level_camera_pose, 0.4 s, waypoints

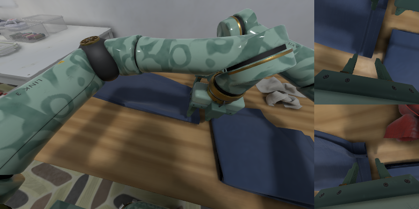R 183 295 326, -9 100 3, 98 9 -17, 49. L 137 287 196, -7 98 16, 97 10 -21, 51. Base. Head 12 50. Camera 1126, 0 77 64, 100 0 0
R546574331491600503598509483049 L534572299493598516597510479051 B500500500 E500500

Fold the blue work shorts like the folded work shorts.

R547578336491600503598509483049 L534575300 E499500
